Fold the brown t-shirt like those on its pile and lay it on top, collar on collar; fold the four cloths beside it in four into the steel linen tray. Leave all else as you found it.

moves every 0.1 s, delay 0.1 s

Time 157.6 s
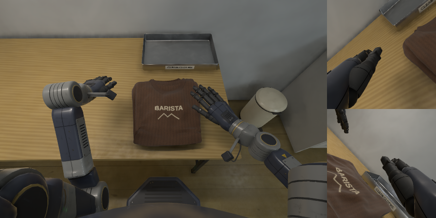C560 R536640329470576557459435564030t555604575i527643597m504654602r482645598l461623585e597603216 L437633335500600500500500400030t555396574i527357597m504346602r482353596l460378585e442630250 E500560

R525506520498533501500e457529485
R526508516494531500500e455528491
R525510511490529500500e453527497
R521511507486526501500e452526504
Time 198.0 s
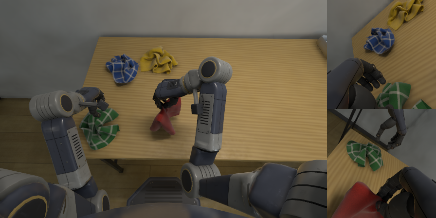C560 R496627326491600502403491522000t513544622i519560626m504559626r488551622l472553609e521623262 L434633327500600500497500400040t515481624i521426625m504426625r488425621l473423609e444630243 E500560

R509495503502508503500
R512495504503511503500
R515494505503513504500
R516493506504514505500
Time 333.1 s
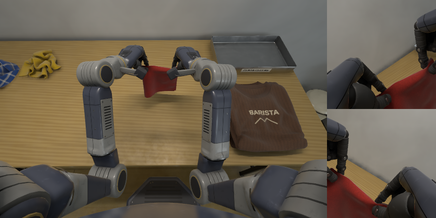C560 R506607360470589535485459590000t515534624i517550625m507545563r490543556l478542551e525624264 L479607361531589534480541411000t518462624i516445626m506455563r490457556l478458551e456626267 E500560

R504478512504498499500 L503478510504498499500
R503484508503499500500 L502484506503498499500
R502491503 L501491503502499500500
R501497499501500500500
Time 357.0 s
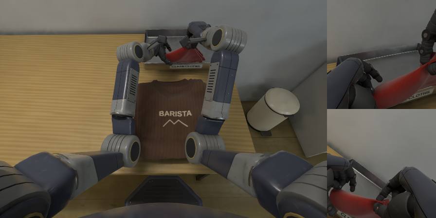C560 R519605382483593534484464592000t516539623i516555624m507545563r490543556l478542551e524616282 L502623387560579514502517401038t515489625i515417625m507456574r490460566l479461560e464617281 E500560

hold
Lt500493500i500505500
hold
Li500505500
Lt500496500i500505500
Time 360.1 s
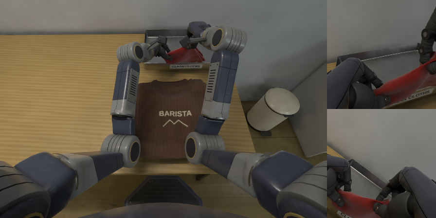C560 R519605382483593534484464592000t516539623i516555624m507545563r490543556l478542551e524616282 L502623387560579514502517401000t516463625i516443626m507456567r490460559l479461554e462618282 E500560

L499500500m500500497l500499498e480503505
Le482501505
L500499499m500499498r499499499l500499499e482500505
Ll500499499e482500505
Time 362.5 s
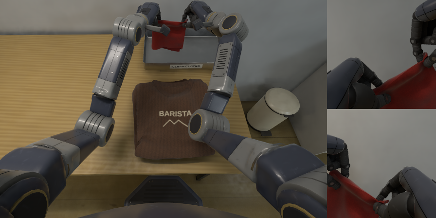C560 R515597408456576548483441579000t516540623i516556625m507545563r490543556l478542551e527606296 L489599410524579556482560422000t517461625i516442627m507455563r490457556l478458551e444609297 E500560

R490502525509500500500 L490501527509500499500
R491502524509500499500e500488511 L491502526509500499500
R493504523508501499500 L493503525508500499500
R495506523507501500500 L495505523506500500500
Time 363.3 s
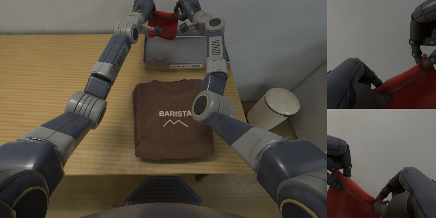C560 R509602430456565562483426565000t516540623i516556625m507545563r490543556l478542551e531594306 L484604433525567570482575436000t517461625i516441627m507455563r490457556l478458551e437595309 E500560

R498510512504501499500 L494510513503499500500
R499506508503500499500 L498505508503500499500e507475512
R500502503 L498501503
L501500498
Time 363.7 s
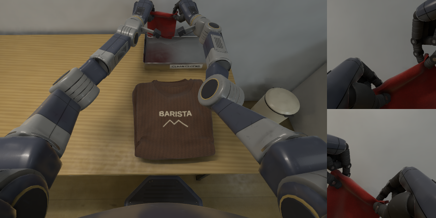C560 R508606436456562565483423562000t516540623i516556625m507545563r490543556l478542551e535586311 L483608439525563574483578439000t517461625i516441627m507455563r490457556l478458551e438585313 E500560

hold
hold
R500499497
hold
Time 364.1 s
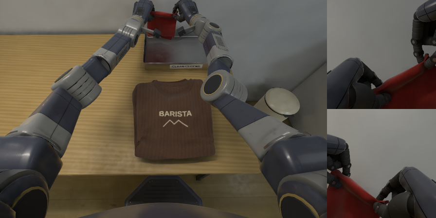C560 R508606436457562565483423561000t516540623i516556625m507545563r490543556l478542551e535586311 L483608439525563574483578439000t517461625i516441627m507455563r490457556l478458551e438585314 E500560

hold
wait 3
R502502496 L501502496
R504506495 L503507495
R505511493499500500500 L504511494499500500500
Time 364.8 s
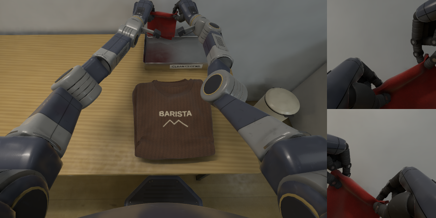C560 R509607436457562565483423561000t516540623i516556625m507545563r490543556l478542551e535587311 L483609439525563574483577439000t517461625i516441627m507455563r490457556l478458551e439585314 E500560

R506513492498500500500 L505514492498500500500
R505514490498500500500 L504515490
R504514487498500500500 L503515488498500500500
R501512484497500500500 L502514484497500500500
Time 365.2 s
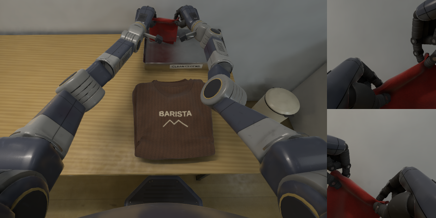C560 R511614433457564564483425564000t516540623i516556625m507545563r490543556l478542551e534592308 L485616437525565572482576437000t517461625i516441627m507455563r490457556l478458551e439589312 E500560

R500510482497500500500 L501512481497500500500
R500509480497500500500 L500510479497500500500
R500509479496500500500 L501509478496500500500
R501510480495500500500 L501509479495500500500
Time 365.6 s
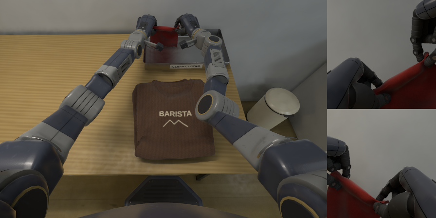C560 R511619426457567560483428567000t516540623i516556625m507545563r490543556l478542551e531602301 L485622429524569569482573434000t517461625i516441627m507455563r490457556l478458551e439602304 E500560

R501510481494500500500 L501510480494500500500
R500510482494500500500 L500510481494500500500
R500511483494500500500 L500511482494500500500
R500512484492500500500 L500512483492500500500
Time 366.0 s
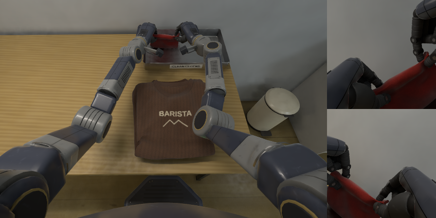C560 R511624418457572554483434573000t516540623i516556625m507545563r490543556l478542551e530608295 L485627421524574562482566427000t517461625i516441627m507455563r490457556l478458551e444610296 E500560

R500512484490500500500 L500513483490500500500e512508491
R500513485489500500500i507466480 L500513483489500500500e510506493
R501514486488500500500 L500514484488500500500
R501513489488500500500 L500513487488499500500
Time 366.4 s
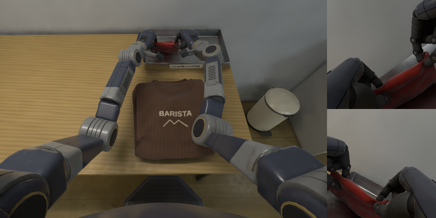C560 R511631411457579543483446582000t516540623i516556625m507545563r490543556l478542551e530611292 L485633414524583550482555418000t517461625i516442627m507455563r490457556l478458551e447614292 E500560

R500512492488500500500 L500512490487500500500
R500510495487500500500 L500510493487500500500
R500508497488500499500 L499508496488500500500
R500506498490500499500 L500505497490500500500
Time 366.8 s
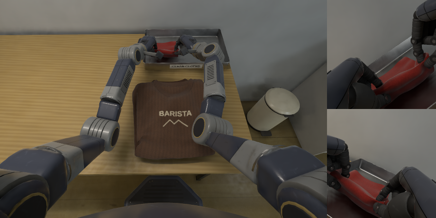C560 R511636408456586528484462591000t516540623i517555625m507545563r490543556l478542551e530608295 L485639410524591534482539409000t517461625i516442627m507455563r490457556l478458551e448612294 E500560

R500503499493500500500i507466480 L500503498493500500500
hold
R501499499 L500499498499500500500
hold
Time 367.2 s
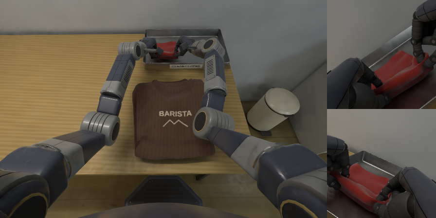C560 R511638408456588521484470594000t516539623i516555625m507545563r490543556l478542551e531607296 L485641409524593526482531407000t517462625i516442627m507455563r490457556l478458551e449610296 E500560

hold
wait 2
L499500499
hold
L499500499
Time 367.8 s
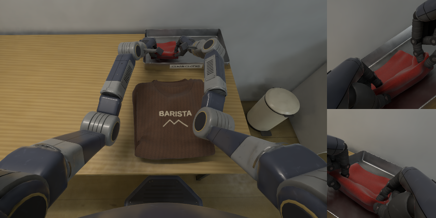C560 R511638408456588521484470594000t516539623i516555625m507545563r490543556l478542551e531607296 L485641409524593526482531407000t517462625i516442627m507455563r490457556l478458551e449610296 E500560

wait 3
L500499499
hold
hold
R500499499499499500500t503528486i505473485m500500501r500500501l500500501 L500498499499500500500t502467483i507535482m500500501r500500501l500500501
Rt500505497i501495497m500498504r500499504l501499503 L500497499t499492495i502511494m500500502r500501502l501502503
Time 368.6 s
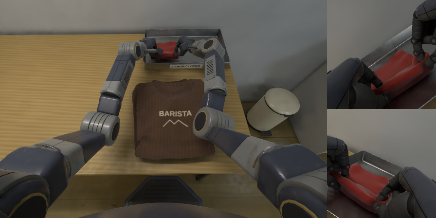C560 R511638408456588520484470594000t516539623i516555625m507545563r490543556l478542551e531606297 L485641409524593526482531407000t517462625i516442627m507455563r490457556l478458551e449610296 E500560

R500498500499500500500t499482501i499516501m500498507r500498509l501498507 L500497500499500500500t498516499i499486499m500503508r500502505l501502505
Rt499477501i498522501m500499506r500498506l500498505 L500496500499500500500t498521499i499480499m500501506r500502508l501502507
R500497500499500500500t499475501i498524501m500500504l500499502 L500496499499500500500t498523499i500478499
R499497499t500488500i499512500m500500502r500500502l500500502 L500497499499500500500t499513500i500488500m500500502r500500504
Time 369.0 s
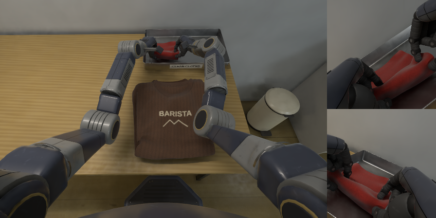C560 R511638408456588519483471594020t515522624i515572626m507543570r490541563l478540557e531606298 L485640409524594525483529406020t515478624i515428625m507457569r490460563l479461557e449609297 E500560

R499497499499500500500t500497500i500502500m500501504 L500497499499500500500t500503500i500497500m499500505r500500502l500500502
R500497499r500500502 L500497499499500500500i500502501
R500497500499500500500r500500502l500500501 L500497499499500500500
R500498500t500501500 L500497499t500499500
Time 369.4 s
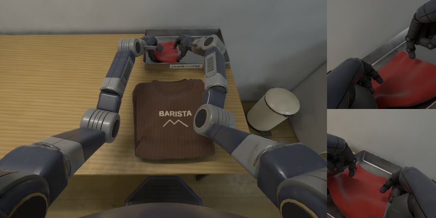C560 R511637408456588518483473595030t515515624i515578626m507544573r490541565l478540559e531605298 L485639409524594523482528406031t515485624i515422626m506457574r490460566l478461560e449608298 E500560

R500498500499500500500 L500497499499500500500
L500496499
R500498499499500500500 L500496499499500500500
R500497499 L500496499
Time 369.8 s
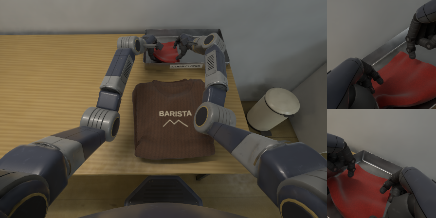C560 R511636409456588516483474595030t515516624i515578626m507544574r490541566l478540559e531604299 L485638409524595522482526405030t515484624i515422626m506457574r490460566l478461560e449607298 E500560

hold
L500499499
R500499499
L500499499
hold
R500497499 L499498496
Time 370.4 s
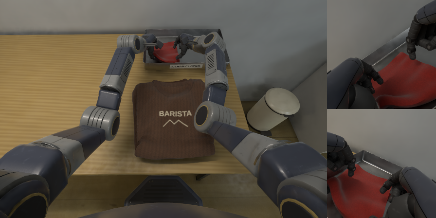C560 R511636409456589516483475595030t515516624i515578626m507544574r490541566l478540559e531604299 L485638410524595521482526405030t515484624i515422626m506457574r490460566l478461560e449607299 E500560

R501493499 L498496493
R503489498 L496493489
R504486498 L494490487
R505483495 L493487485
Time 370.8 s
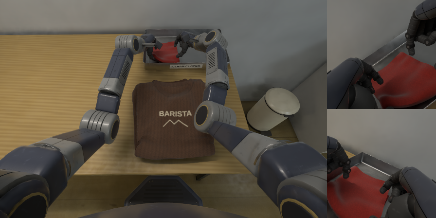C560 R512632409456589516483475595030t515516624i515578626m507544574r490541566l478540559e531603300 L483635406524595522483526405030t515484624i515422626m506457574r490460566l478461560e448610296 E500560

R506479492 L493484485
R506480489 L493481486
R506481488 L494480488
R506482487 L495478490
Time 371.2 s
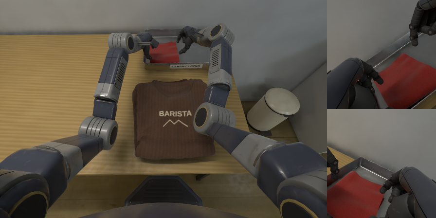C560 R515624405456589516483474595030t515516624i515578626m507544574r490541566l478540559e531605298 L480628400524595522483526405030t515484624i515422626m506457574r490460566l478461560e446613293 E500560

R507483486e496501498 L496478490
R507484485500500498500 L495479489
R507484484501501496500 L494481488500500501500
R507485483502502495500 L493483487501499502500
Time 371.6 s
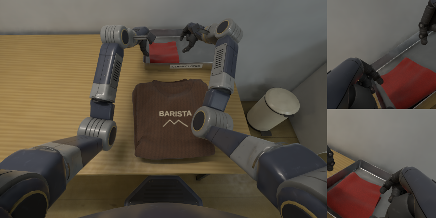C560 R518617399459590517483474595030t515516624i515578626m507544574r490541566l478540559e529607296 L478619396523595522483526405030t515484624i515422626m506457574r490460566l478461560e446613293 E500560

R507486482503503495500 L493483486502498502500
R507486482503503494500 L492484486502499502500
R507486482502502494500 L491484485502499502500
R507487482502502493500 L489486484502499502500
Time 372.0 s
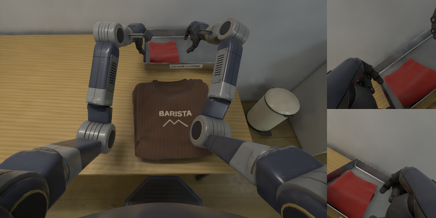C560 R521611392468592522485472595030t515516624i515578626m507544574r490541566l478540559e528611291 L474612390520595525484529406030t515484624i515422626m506457574r490460566l478461560e445615290 E500560

R508488481503503493500 L489486483502499502500
R508489480503503494500 L488487483503499502500
R508489479503502494500 L488488482503498502500
R508490480503502494500 L487489482502498502500
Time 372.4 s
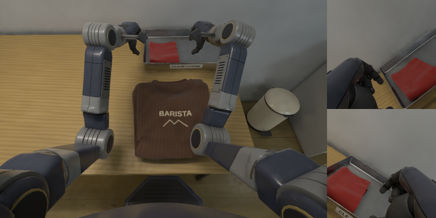C560 R525606384478593528486469594030t515516624i515578626m507544574r490541566l478540559e529615286 L469606383517594530485532407030t515484624i515422626m506457574r490460566l478461560e443618287 E500560

R507492482502502495500 L488491483501499502500
R506494485502502496500 L490493486501499501500
R505496488501501496500 L492496490501500501500
R503497493 L495497494
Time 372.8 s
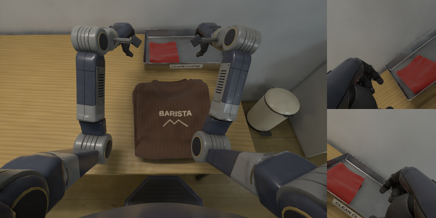C560 R528604377485594531487467593030t515516624i515578626m507544574r490541566l478540559e529617283 L464604378514594532486534407030t515484624i515422626m506457574r490460566l478461560e442620284 E500560

hold
R500500499500500500500
hold
hold
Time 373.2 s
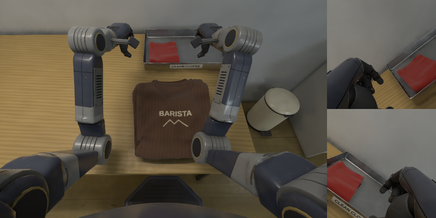C560 R528604377486594531487467593030t515516624i515578626m507544574r490541566l478540559e529618283 L464603377514594532485534407030t515484624i515422626m506457574r490460566l478461560e442620284 E500560

R501496499e498496501 L500496498e500496500
R501489499e498489501 L500489498e500489500
R500480499e499482501 L500481499e500482501
R500475498e500478503 L500475499e500478503
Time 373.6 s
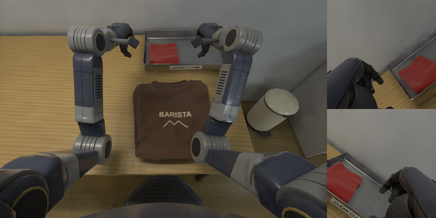C560 R529603377486594531486467593030t515516624i515578626m507544574r490541566l478540559e529617283 L464603377514594532485534407030t515484624i515422626m506457574r490460566l478461560e442620284 E500560

R500474498e500477504 L500474499e500477504
R500477499e500478502 L501477499e500478502
R500478500e500479501 L501479499e500479501
R500482499e500481499 L500482499e500481499
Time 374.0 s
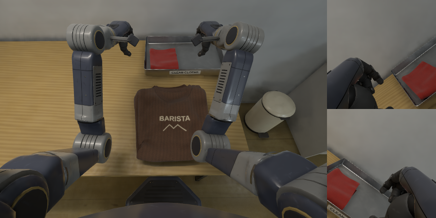C560 R529602377486594531486467593030t515516624i515578626m507544574r490541566l478540559e529617284 L464602377514594532485534407030t515484624i515422626m506457574r490460566l478461560e442619285 E500560

R500488499e501485496 L500488499e500485496
R500496499
hold
hold
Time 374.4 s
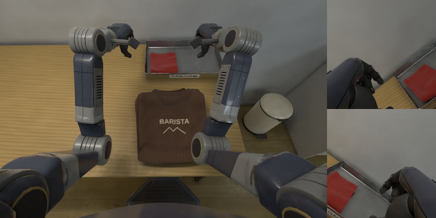C560 R529604377486594531487467593030t515516624i515578626m507544574r490541566l478540559e529618283 L464604377514594532485534407030t515484624i515422626m506457574r490460566l478461560e442620284 E500560

hold
hold
B500501500
B500504500
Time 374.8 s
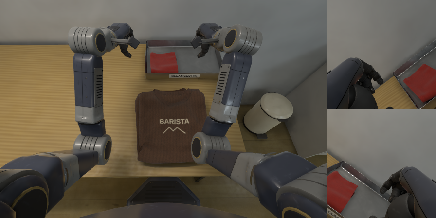C560 R528603377486594531487467593030t515516624i515578626m507544574r490541566l478540559e529617283 L464603377514594532485534407030t515484624i515422626m506457574r490460566l478461560e442620284 E500560

B500509500
B500514500
B499518500
B499523500
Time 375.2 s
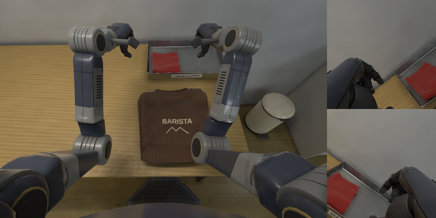C560 R528604377486594531487467593030t515516624i515578626m507544574r490541566l478540559e529617282 L464603377514594532485534407030t515484624i515422626m506457574r490460566l478461560e441620283 E500560

B499527501
B500531501
R499499499 B500535501
B499540500
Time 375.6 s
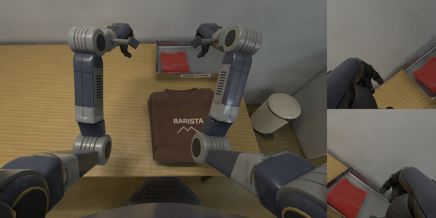C560 R528603377486594531487467593030t515516624i515578626m507544574r490541566l478540559e529617283 L464603377514594532485534407030t515484624i515422626m506457574r490460566l478461560e441620284 E500560

B499544500
B499547500
B499550501
B499554501
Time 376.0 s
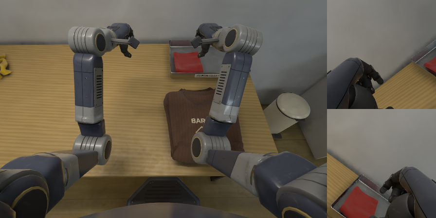C560 R528603377486594531487467593030t515516624i515578626m507544574r490541566l478540559e529617283 L464603377514594532485534407030t515484624i515422626m506457574r490460566l478461560e441620284 E500560

B499557501
B499559501
B498562501
B498565501
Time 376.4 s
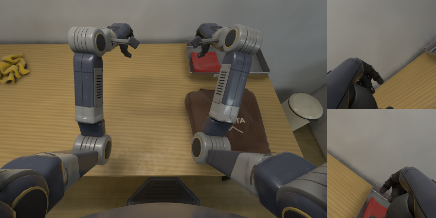C560 R528603377486594531487467593030t515516624i515578626m507544574r490541566l478540559e529617283 L464603377514594532485534407030t515484624i515422626m506457574r490460566l478461560e441620283 E500560

B499567501
B499568501
B499569501
B498571501
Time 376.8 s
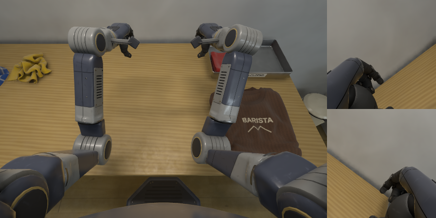C560 R529603377486594531486467593030t515516624i515578626m507544574r490541566l478540559e529617283 L464603377514594532485534407030t515484624i515422626m506457574r490460566l478461560e442620284 E500560

B498572501
B498572501
B499573501
B499573501
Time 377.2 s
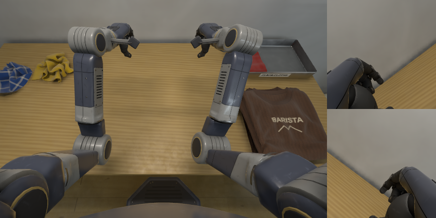C560 R529603377486594531486467593030t515516624i515578626m507544574r490541566l478540559e529617283 L464603377514594532485534407030t515484624i515422626m506457574r490460566l478461560e442620284 E500560

B499572501
B498572501
B498571500
B499570500
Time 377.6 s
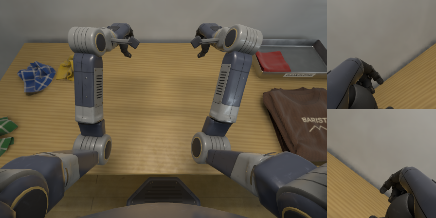C560 R529603377486594531486467593030t515516624i515578626m507544574r490541566l478540559e529617283 L464603377514594532485534407030t515484624i515422626m506457574r490460566l478461560e442620283 E500560

B499568501
B498566501
B498564501
B499562501
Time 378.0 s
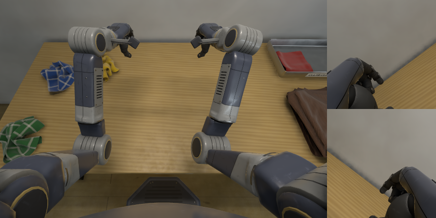C560 R529603377486594531486467593030t515516624i515578626m507544574r490541566l478540559e529617283 L464603377514594532485534407030t515484624i515422626m506457574r490460566l478461560e442620284 E500560

B499560501
B499557501
B499554501
B499550501
